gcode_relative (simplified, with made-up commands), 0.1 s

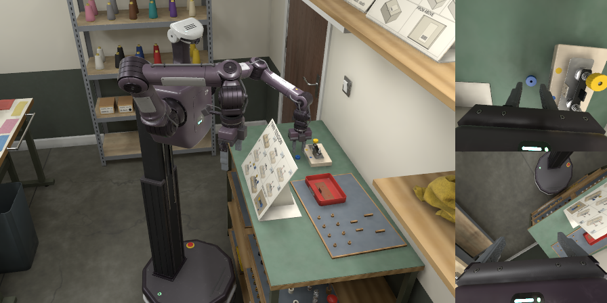R 396 -347 496, 0 0 -100, 0 100 0, 110. L 462 443 56, 0 0 -100, 88 48 0, 36. Base. Camera 792 -1378 1238, -31 78 -55, 93 36 -1

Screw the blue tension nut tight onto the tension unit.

T2 G91 G1 X0.0 Y0.0 Z-9.0
